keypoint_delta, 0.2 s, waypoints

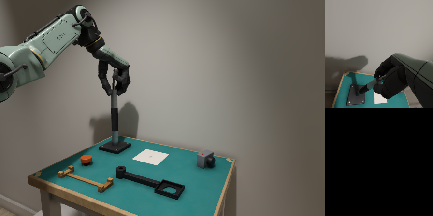R -177 118 795, 0 100 0, 79 0 61, 13, tips 17 40 148, 32 72 150, 8 72 149, -14 52 67. Camera 347, 1 22 98, 100 -3 0

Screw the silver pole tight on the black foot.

R499498500509500511491500489t508524491i497486494m499490495r500500500
